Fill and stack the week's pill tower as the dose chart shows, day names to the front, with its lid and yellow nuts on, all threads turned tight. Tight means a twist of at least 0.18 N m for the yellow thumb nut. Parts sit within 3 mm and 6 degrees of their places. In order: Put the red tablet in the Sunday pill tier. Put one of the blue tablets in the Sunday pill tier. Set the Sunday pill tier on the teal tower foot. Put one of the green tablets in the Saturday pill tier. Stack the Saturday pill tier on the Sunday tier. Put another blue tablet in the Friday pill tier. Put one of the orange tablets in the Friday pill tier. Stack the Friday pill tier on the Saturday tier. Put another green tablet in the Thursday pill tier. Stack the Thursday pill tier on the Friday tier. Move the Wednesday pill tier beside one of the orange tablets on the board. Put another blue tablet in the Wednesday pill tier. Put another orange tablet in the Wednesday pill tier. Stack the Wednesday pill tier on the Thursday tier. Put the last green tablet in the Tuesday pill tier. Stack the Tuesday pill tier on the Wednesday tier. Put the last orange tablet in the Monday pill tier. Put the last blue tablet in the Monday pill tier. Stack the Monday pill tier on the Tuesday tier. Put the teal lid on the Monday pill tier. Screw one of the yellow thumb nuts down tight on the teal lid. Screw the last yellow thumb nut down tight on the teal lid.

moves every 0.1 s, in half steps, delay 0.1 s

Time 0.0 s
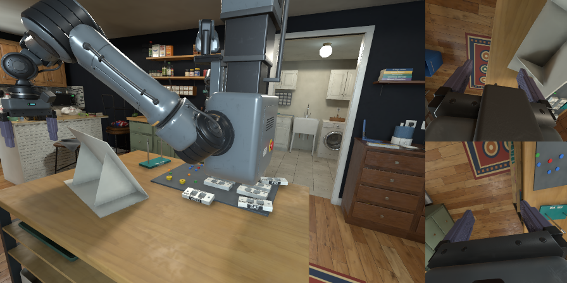C514 R496545584500600500457500410094e556469537 L364547395500600500544500590094e427478354

hold
R500496500 L500496500
R500488500e500488500 L500488500e500488500
R500478500e502476501 L500478500e500476500
R500468500e502466501 L500468500e499466497
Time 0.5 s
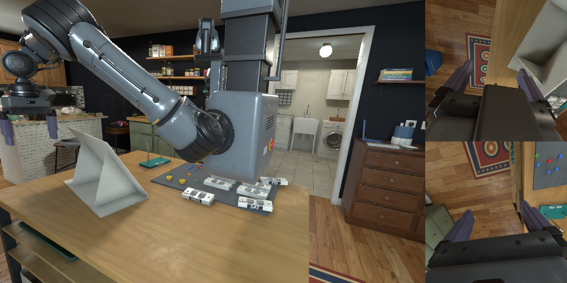C514 R496542584500600500457500410094e556467537 L364544395500600500544500590094e427475354

R500458500e498460499 L500458500e500460500
R499448502e497454496 L500450500e502456505
R499450502e497456496 L500452500e502456505
R500458500e498458499 L500458500e502458501
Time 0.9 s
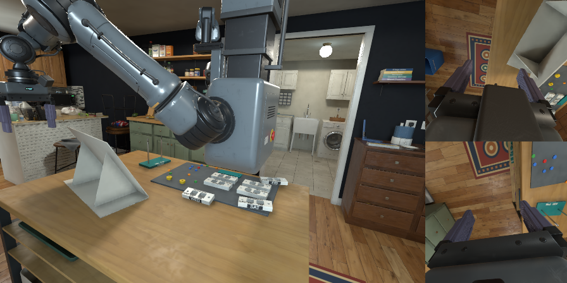C514 R496532584500600500457500410094e555457536 L364534395500600500544500590094e427466355

R501462498e500460500 L500460500e500460500
R501460498e500460500 L500458500e500460500
R500462500e502462501 L500462500e498462499
R500462500e500460500 L500462500e500462500
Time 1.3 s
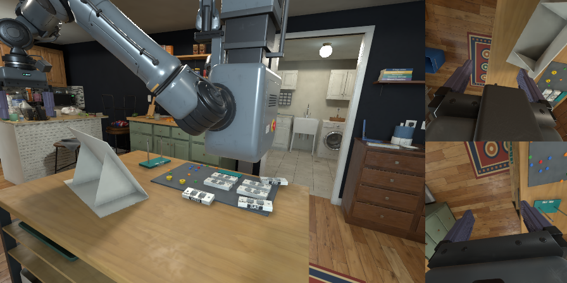C514 R496523584500600500457500410094e555448536 L364525395500600500544500590094e427457355

R500462500e500462500 L500462500e500462500
R500460500e500462500 L500460500e500460500
R500460500e500460500 L500460500e500460500
R500460500e500460500 L500460500e500460500
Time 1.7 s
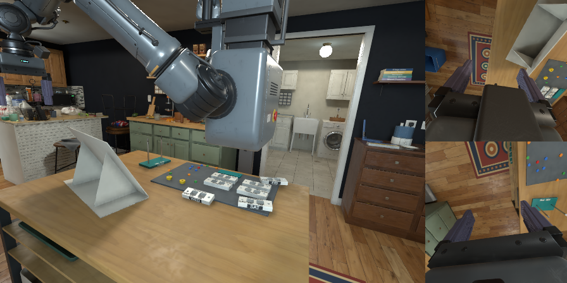C514 R496514584500600500457500410094e555439536 L364516395500600500544500590094e427448355

R500462500e500460500 L500462500e500462500
R500464500e501462503 L500464500e498462499
R500460500e501460503 L500462500e500460500
R500460500e500460500 L500460500e500460500
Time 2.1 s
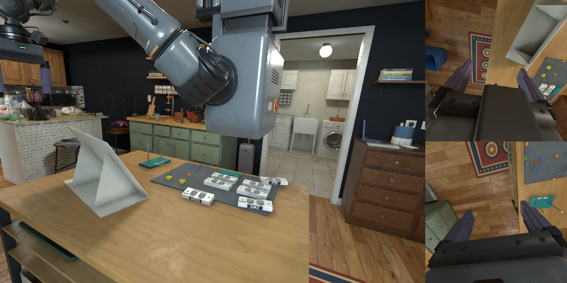C514 R496505584500600500457500410094e555431536 L364507395500600500543500590094e427439355

R500460500e500460500 L500460500e500460500
R500466500e501462503 L500464500e498462499
R500474500e504466506 L500474500e495466496
R500488500e503480504 L500488500e497480496
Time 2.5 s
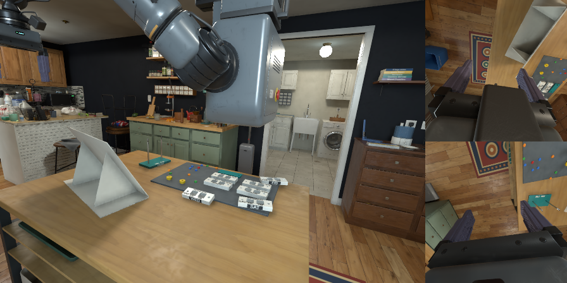C514 R496498584500600500457500410094e556422537 L364500395500600500544500590094e427431354

R500496500
hold
hold
hold
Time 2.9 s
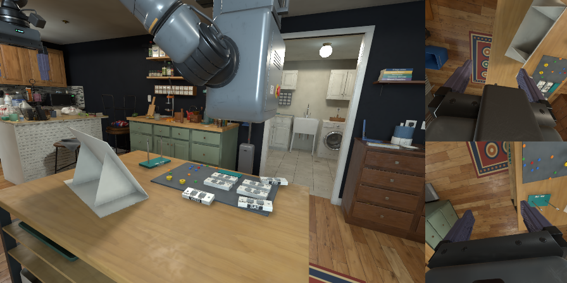C514 R496498584500600500457500410094e556422537 L364499395500600500544500590094e427430354

L500498500
B499499501
B496497507
B492493515
B487488523
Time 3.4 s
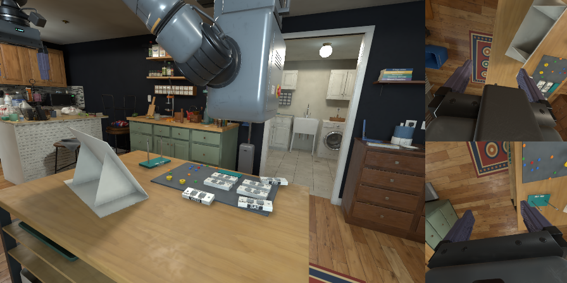C514 R495497584500600500459500409094e555421538 L367499392500600500542500591094e430430353

B483483530
B479480537
B475476544
B472472551
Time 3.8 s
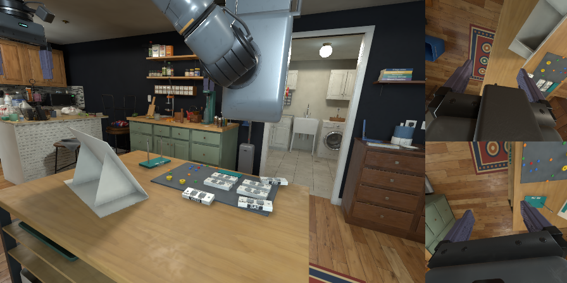C514 R489497583500600500469500405094e554421544 L383499378500600500531500595094e450430346

B469469558
B466466563
B463464567
B461461571
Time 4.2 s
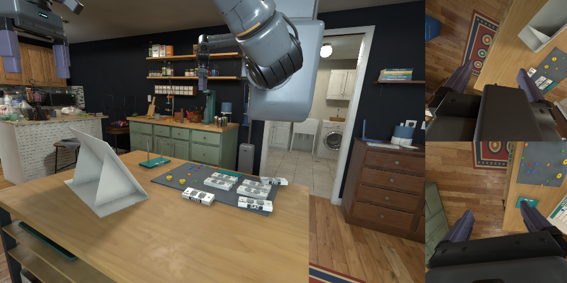C514 R478497581500600500488500401094e549421555 L413499359500600500512500599094e486430341

B460459575
B459457578
B457456580
B457455581
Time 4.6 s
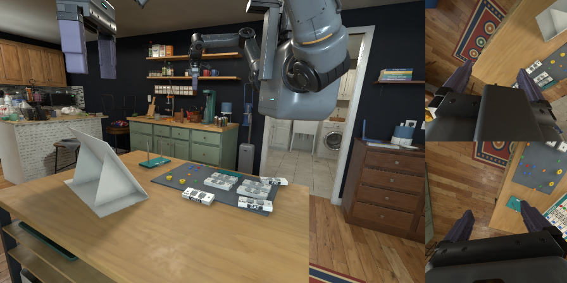C514 R465497575500600500512500401094e541421566 L455499344500600500488500599094e530430343

B457455581
B457455581
B457456580
B459458577
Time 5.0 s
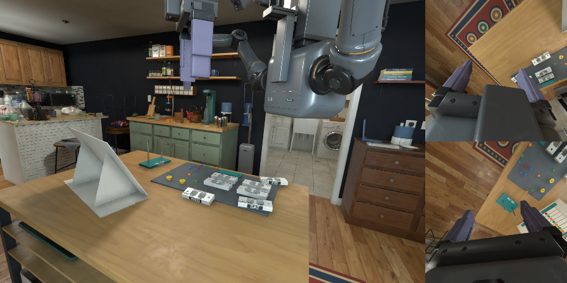C514 R454497566500600500536500407094e529421576 L502499340500600500464500593094e575430358

B460459575
B462461571
B464464567
B467467562
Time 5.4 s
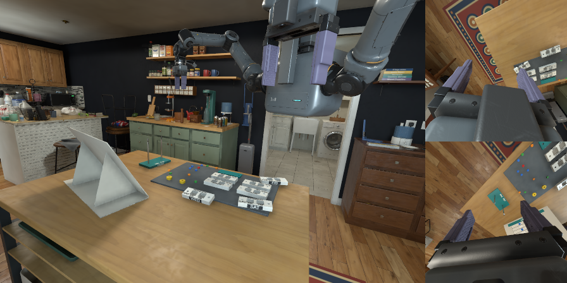C514 R446497555500600500556500417094e517421582 L543499345500600500444500583094e610430379

B469469556
B472473550
B476477543
B480481536
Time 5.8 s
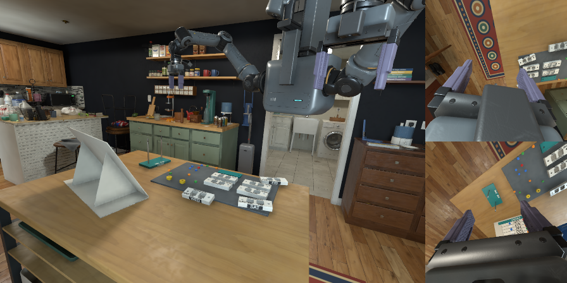C514 R442497547500600500568500427094e508421585 L571499355500600500432500573094e632430399

B484485529
B488489522
B493493514
B497497506
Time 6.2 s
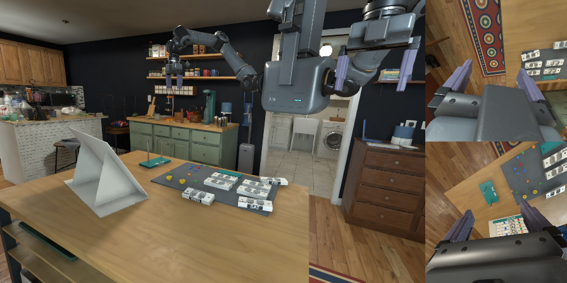C514 R441497543500600500573500432094e504421585 L583499361500600500427500568094e640430409

hold
hold
hold
hold
hold
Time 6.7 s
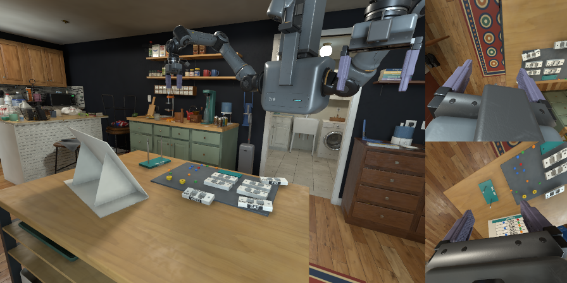C514 R441497543500600500573500432094e504421585 L583499361500600500427500568094e640430409

R499500502
R498502508500498500500
R496506518500494500500
R496512527499490502500
R494516535497486501500
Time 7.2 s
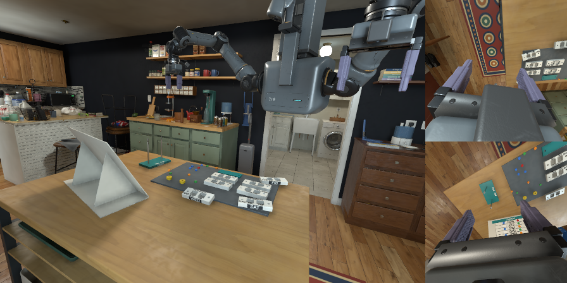C514 R440499546500600499576500435094e504422588 L583499361500600500427500568094e640430409

R494522544497482501500
R493528550497480501500e500522540
R497534556498476499500e500528545
R498542559498472499500e502530546
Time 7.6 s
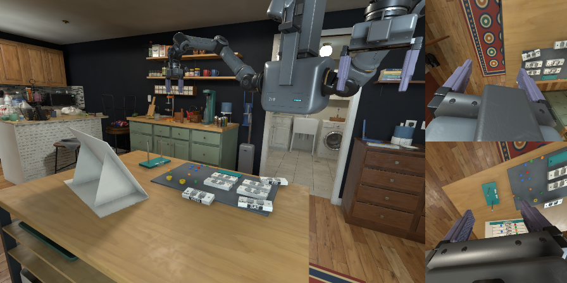C514 R439505557500600497586499448094e505427597 L583499361500600500427500568094e640430409

R502552559497468501500e503534548
R506562556497462501500e501540552
R510570554496458498500e500546551
R516578545495454497500e499552548
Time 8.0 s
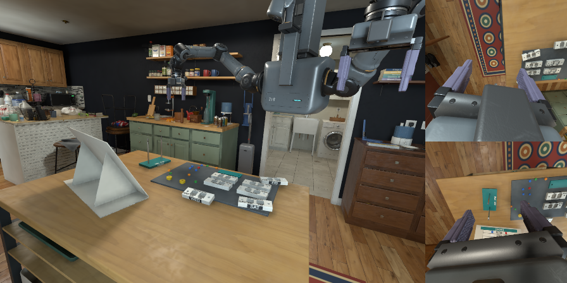C514 R440518570501600494597497474094e505436608 L583499361500600500427500568094e640430409

R520586536495448497500e498558546
R525594526495444497500e493562541
R531598513492440498500e490566535
R537602498490434497500e488570530
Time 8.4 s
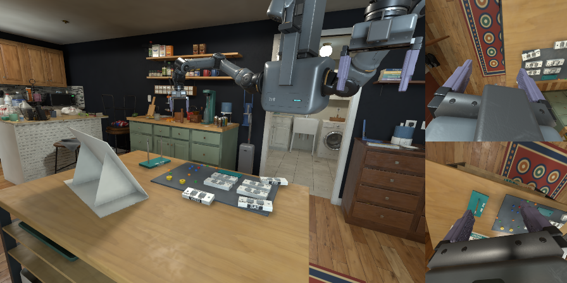C514 R446539576507599490598495517094e504450617 L583499361500600500427500568094e640430409

R539602483489428499500e486574524
R541600471489424499500e480576515
R545596457488420501500e479572507
R548590448488418503500e478570500
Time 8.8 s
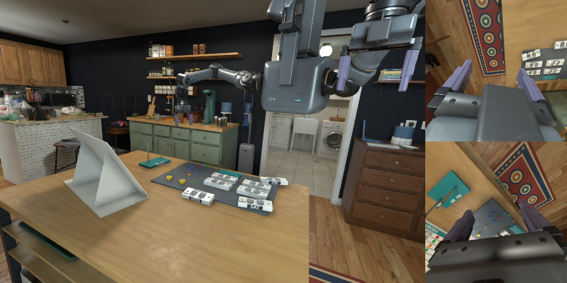C514 R455561570514598488573499569094e500466621 L583499361500600500427500568094e640430409

R549582440487416505500e474568490
R548572434487414505500e470562483
R547564432488412507500e468556475
R546556429487410509500e465548467
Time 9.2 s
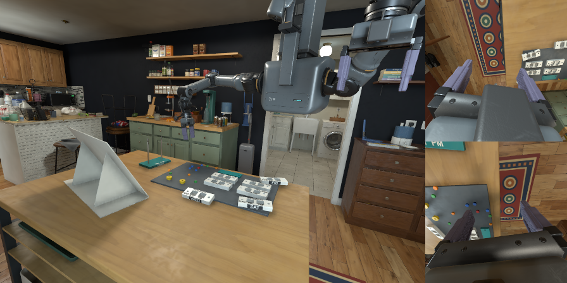C514 R466578555518598488515509599094e493480617 L583499361500600500427500568094e640430409

R545548431487412509500e467540464
R540538435488414510500
R536532440490416511500
R532524442492418512500e470520456 Le500498500
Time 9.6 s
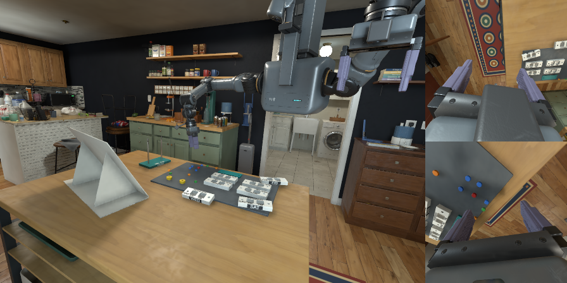C514 R475587540517598492449516585094e486489608 L583499361500600500427500568094e640430409

R529518450492420512500e469508454
R523514453493418514500e471500455
R518512462496428513500e476502457
R515508469499436511500e480504464
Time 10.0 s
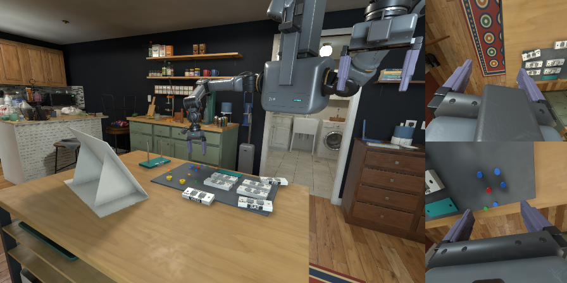C514 R480591530511599496410512542094e480490599 L583499361500600500427500568094e640430409

R511504472499442511500e482498464
R508502479499450511500e485492471
R503500484500456509500e487490472
R503500488501462507500e490492475
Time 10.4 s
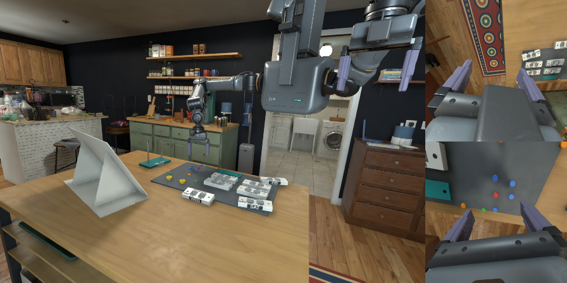C514 R482591525504600499400504503094e477489591 L583499361500600500427500568094e640430409

R503498490501470507500e493494483
R501500494500478504500e496498485
R500500496501486503500
R499498497501492503500
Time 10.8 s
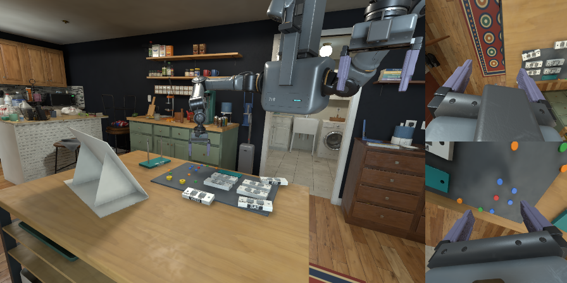C514 R482591524500600500401500485094e475488588 L583499361500600500427500568094e640430409

hold
hold
R500514500500498500460
R500530500500494500460
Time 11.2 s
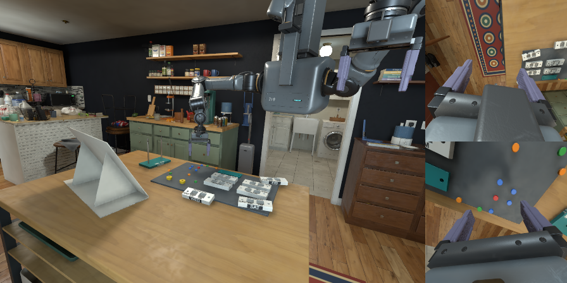C514 R482592524500600500402500482094e475488588 L583499361500600500427500568094e640430409

R502548501500490500460
R502560501500488500500
R502554501500492500460
R501536498498498499467
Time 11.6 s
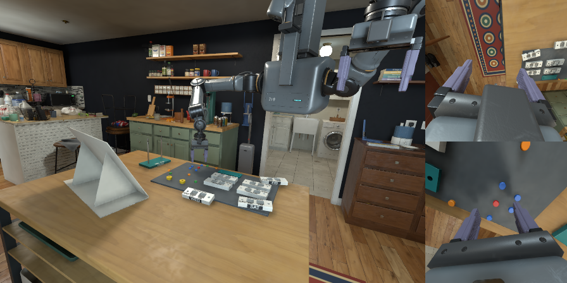C514 R482604524500600501403500475053e474492584 L583499361500600500427500568094e640430409

R500516500
R500504500500500500500
hold
hold
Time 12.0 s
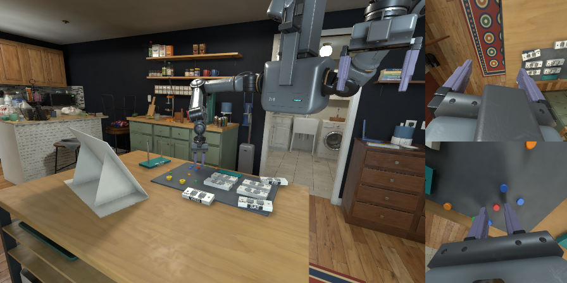C514 R482606524500600500403500475034e474493583 L583499361500600500427500568094e640430409

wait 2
R500508500
R500518500e496500489
R500522500
R498518499
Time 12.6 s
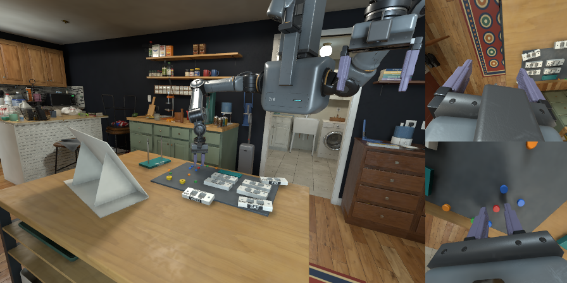C514 R482608523500600500403500475034e473494581 L583499361500600500427500568094e640430409

R499512502
R500504500
hold
hold
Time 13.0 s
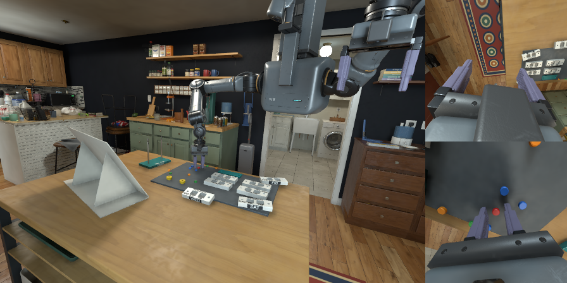C514 R482610524500600500403500475034e473494581 L583499361500600500427500568094e640430409

R500500500500500500479
hold
hold
hold
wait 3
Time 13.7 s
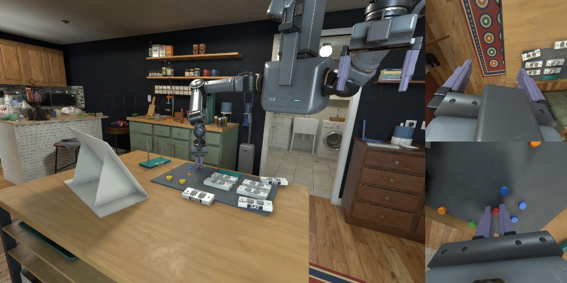C514 R482610524500600500403500475014e473494581 L583499361500600500427500568094e640430409

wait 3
R500488500
R504476497
R512468479500498500500
R525468457500494500500
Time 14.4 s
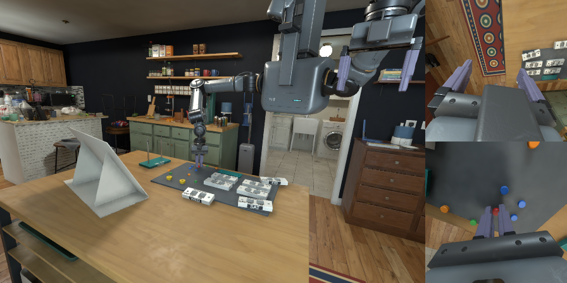C514 R483607523500600500403500475014e473493581 L583499361500600500427500568094e640430409

R539478434500486500500
R547492421500476500500
R550498415500464500500
R550500415500454500500e497506396
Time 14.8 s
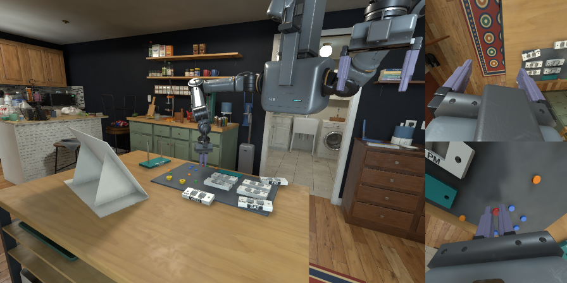C514 R491603508500600500408500461014e470494564 L583499361500600500427500568094e640430409

R550500415500452500500e503500393
R550500415500452500500
R549500417500450500500
R550500415500450500500
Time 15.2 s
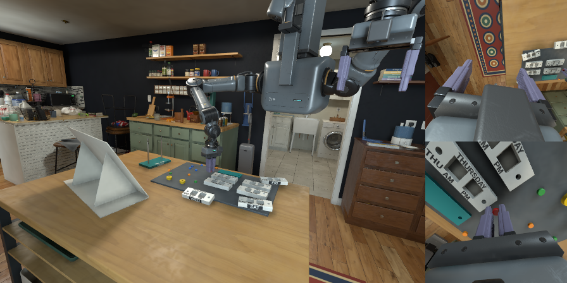C514 R502603489500600500428500430014e472495541 L583499361500600500427500568094e640430409

R549502417500456500500
R546504424500464500500
R535506441500476500500
R525510459500486500500
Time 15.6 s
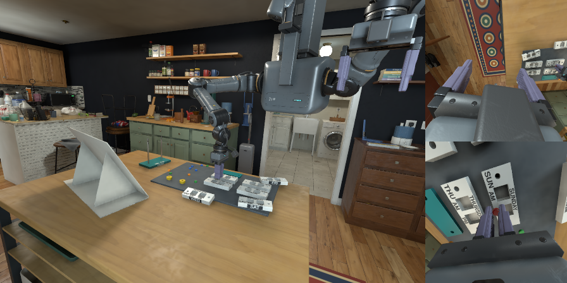C514 R512604471500600500453500412014e479496522 L583499361500600500427500568094e640430409

R512514479
R505514494
R499508502
hold
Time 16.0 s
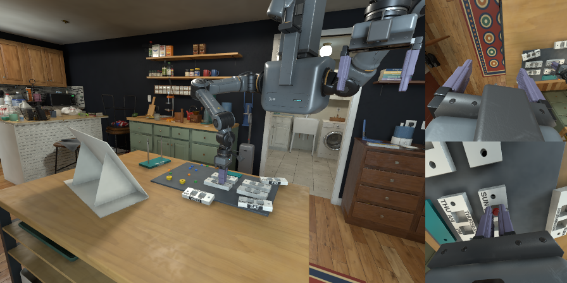C514 R515606467500600500457500410014e480498519 L583499361500600500427500568094e640430409

hold
hold
R500500500500500500520
hold
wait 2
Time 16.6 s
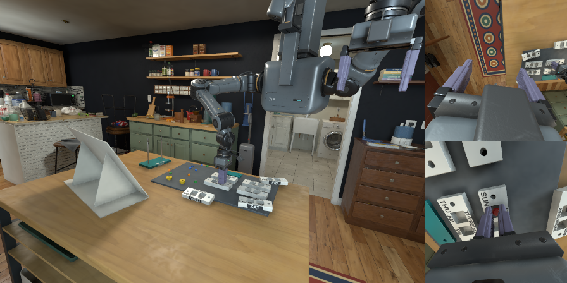C514 R515606467500600500457500410017e480498519 L583499361500600500427500568094e640430409

hold
hold
hold
hold
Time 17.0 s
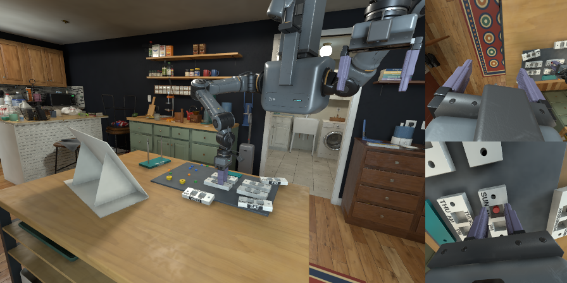C514 R515606467500600500457500410034e480498519 L583499361500600500427500568094e640430409

R496490503
R489482513
R472484535
R453492560
